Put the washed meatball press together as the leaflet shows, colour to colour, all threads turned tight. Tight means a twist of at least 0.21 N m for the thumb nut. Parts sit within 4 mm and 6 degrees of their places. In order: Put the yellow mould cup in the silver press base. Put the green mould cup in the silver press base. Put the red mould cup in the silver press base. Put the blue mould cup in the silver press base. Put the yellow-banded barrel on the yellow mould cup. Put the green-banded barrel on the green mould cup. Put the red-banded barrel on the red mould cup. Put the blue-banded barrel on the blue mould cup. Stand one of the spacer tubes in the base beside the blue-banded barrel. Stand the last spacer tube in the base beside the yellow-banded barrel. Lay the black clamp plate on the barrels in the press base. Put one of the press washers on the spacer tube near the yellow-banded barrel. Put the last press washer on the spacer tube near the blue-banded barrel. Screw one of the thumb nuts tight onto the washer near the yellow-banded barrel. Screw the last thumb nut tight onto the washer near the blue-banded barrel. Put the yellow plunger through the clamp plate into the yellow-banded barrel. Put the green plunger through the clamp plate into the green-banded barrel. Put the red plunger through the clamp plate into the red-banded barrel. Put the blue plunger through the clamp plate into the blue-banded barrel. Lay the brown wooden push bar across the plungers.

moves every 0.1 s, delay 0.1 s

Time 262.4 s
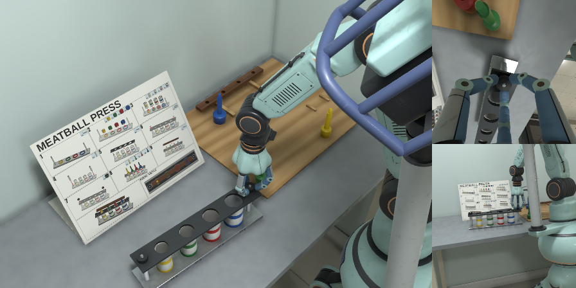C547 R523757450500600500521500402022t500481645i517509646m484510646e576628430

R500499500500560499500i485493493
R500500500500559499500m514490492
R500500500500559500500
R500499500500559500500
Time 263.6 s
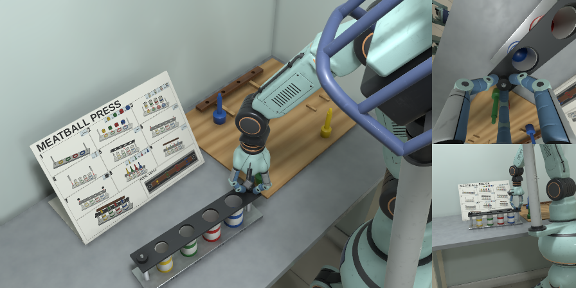C547 R523757450500600500430500571022t500481646i517509646m484509646e575628430

R500499500500560500500
R500500500500560500500
R500500500500560500500t500511495i485494492
R500499500500559500500
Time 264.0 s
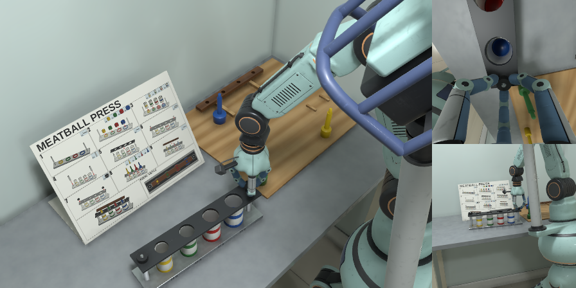C547 R523757450501600500511500599022t500481646i517509646m484509646e575628431

R500500500500558500500
R500500500500558500500
R500499500500559500500
R500499500500559500500
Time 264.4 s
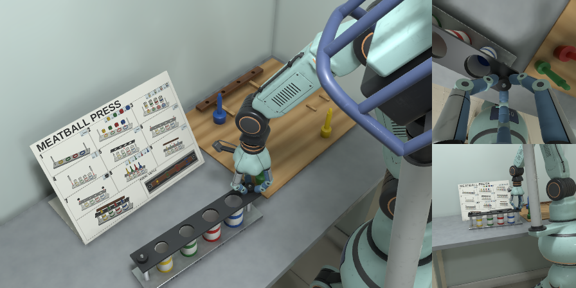C547 R523758450500600500584500554022t500481646i516509646m484509646e575628431

R500500500500556500500
R500500500500535500500
R500499500500512500500
Rt500509496i488495494m513493493
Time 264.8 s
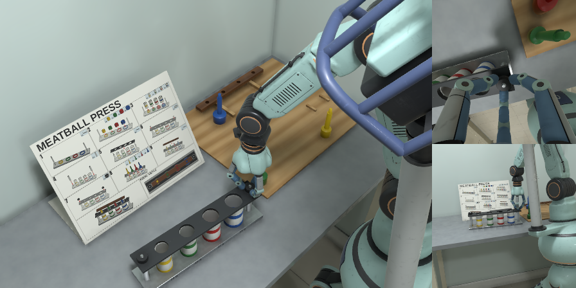C547 R523758450500600500599500484022t500481646i516509646m484509646e576628431

Rt500507497i491496496m510494495
Rt500505498i493497497m508495496
R500500500500499500500t500502499i497499499m503498499
R500500500500494500500t500499500i501500500m499500500
R500500500501474500500t500497500i502501500m498501500
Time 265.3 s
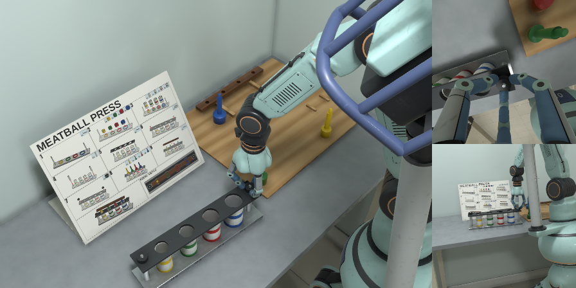C547 R523758450500600500598500483023t500480646i517509646m483510646e576628431

R500500500501453500500t500496500i504502500m497502500
R500500500500444500500t500496500
R500500500500442500500t500498500m497502500
R500500500500441500500t500499500i502501500
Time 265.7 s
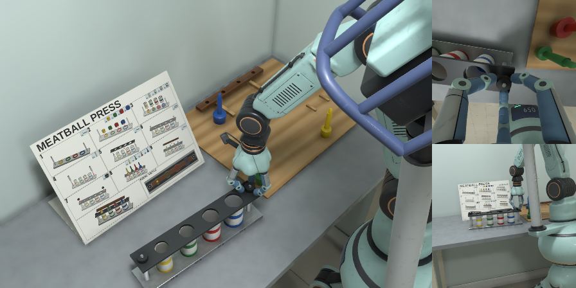C547 R523757450500600500592500540031t500476646i520511646m480511646e576628430

R500500500500442500500t500499500i502501500
R500500500500441500500m499501500
R500500500500442500500m499501500
R500500500500441500500t500499500
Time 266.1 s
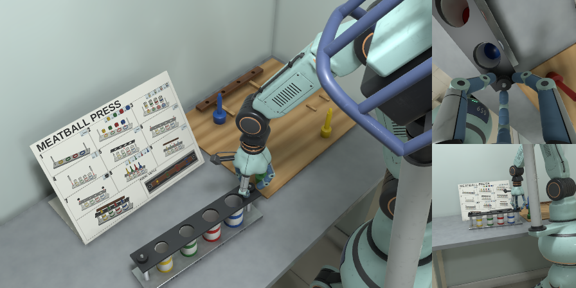C547 R523757450500600500528500596035t500475646i522512646m478513646e575628430

R500500500500442500500i500501500
R500500500500442500500
R500500500500443500500
R500500500500442500500
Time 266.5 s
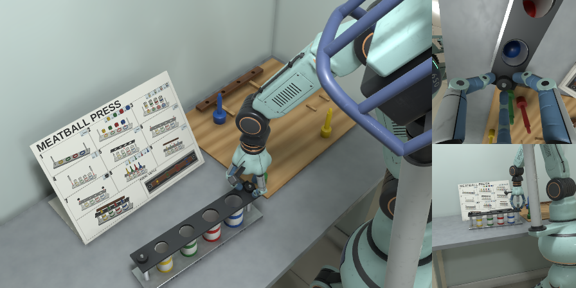C547 R523757450500600500435500576036t500474646i522513646m477513646e575628430

R500500500500441500500
R500500500500441500500
R500500500500441500500
R500500500500441500500
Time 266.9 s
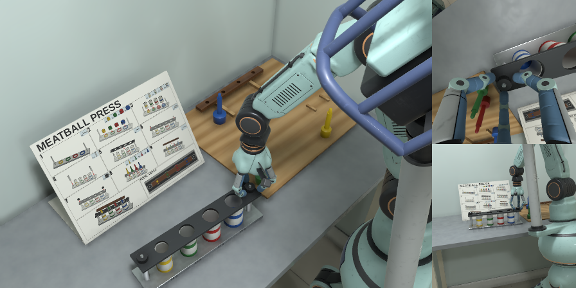C547 R523757450500600500400500509036t500474646i522513646m477513646e575628430

R500500500500441500500
R500500500500442500500
R500500500500441500500
R500500500500441500500
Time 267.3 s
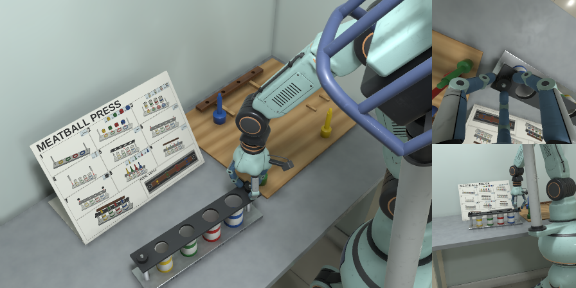C547 R523757450500600500430500429036t500474646i522513646m477513646e575628431

R500500500500441501500
R500500500500441501500
R500500500501446500500
R500500500501465500500
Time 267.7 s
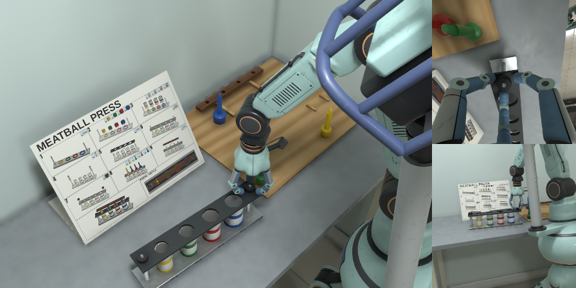C547 R523757450500600500520500402036t500474646i522513646m477513646e575628430

R500500500500488500500
hold
hold
Rt500503500i497498500m504498500
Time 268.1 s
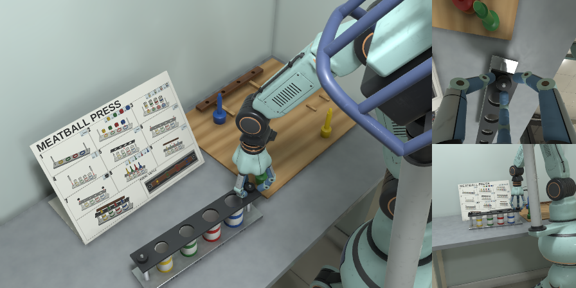C547 R523757450500600500540500408036t500474646i522513646m477513646e575628430

R500500500500501500500
Rt500503500i497498500m504498500
R500500500500502500500t500503501i497498500m504497500
R500500500500507500500t500503501i497498500
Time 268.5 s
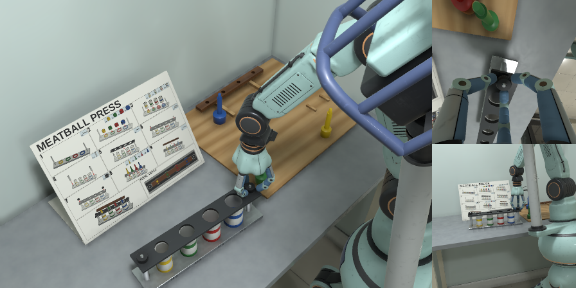C547 R523757450500600500539500408029t500477646i520512646m481511647e575628430

R500500500500515500500t500504500i497498500m503498500
R500500500500531500500t500502499i498498499m503498498
R500500500500548500500t500506497i492496496m509494495
R500500500500555500500t500509495i487493493m513491492
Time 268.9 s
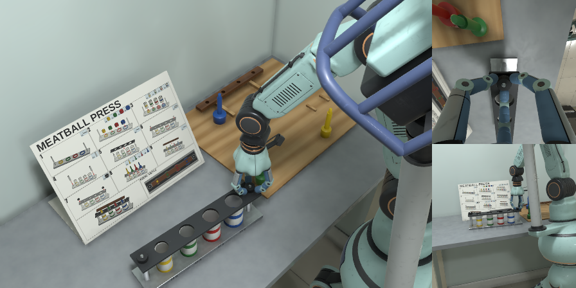C547 R523757450500600500494500400024t500480646i518509646m484511646e576628430

R500500500500557500500t500511495i485493492m514490492
R500499500500557500500t500513494i482491490m518488490
R500499500499557500500t500516492i479490488m520486487
R500499500499557500500m521486487
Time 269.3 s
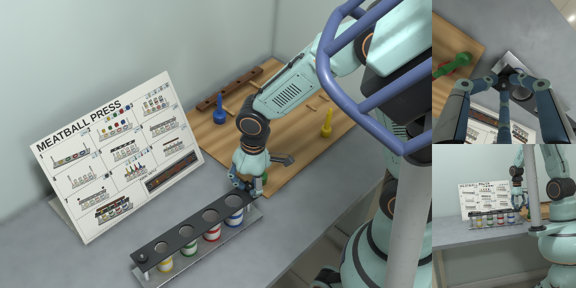C547 R523758450500600500428500431022t500480646i517509645m484510646e575628430

R500499500500557500500i479490488
R500499500500558500500m520487487
R500499500500557500500
R500499500499557500500t500513494i482492491m517488490
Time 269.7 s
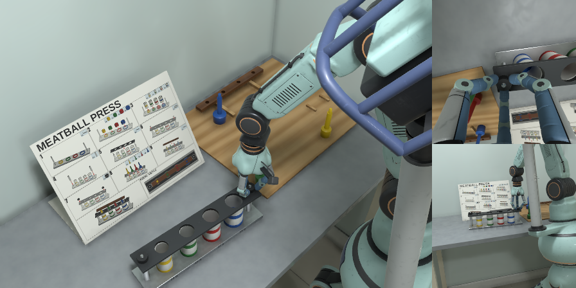C547 R523758450500600500400500510022t500481646i517508645m485510646e575628431

R500499500499556500500t500510495i485495493m513490492
R500499500500556500500
R500499499500553500500t500511495i483495492m513488492
R500499499500534500500t500514494i480495490m514484490
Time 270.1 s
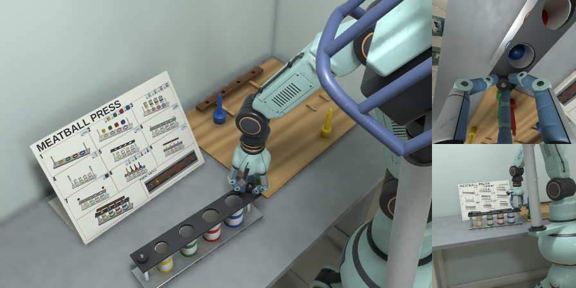C547 R523758450500600500448500586022t500480645i518506645m487513646e575628431

R500499500500513500500t500515493i478496489m515480488
Rt500516493i476496488m516479487
Ri477497488m515479487
Rt500515493m514479488
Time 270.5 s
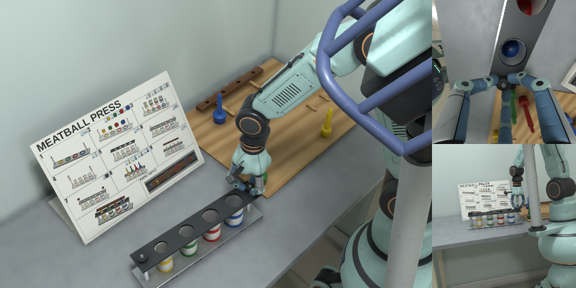C547 R523758450500600500458500591021t500481646i517506645m487513646e575628431

Rt500514493i477498489
Ri478499489m513479488
hold
Ri478499490m513479489
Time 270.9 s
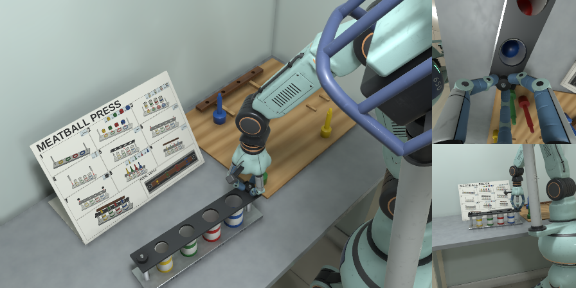C547 R523758450500600500458500591021t500481646i517507645m486512646e575628431

hold
hold
R501499500500512500500
R501499500500522500500
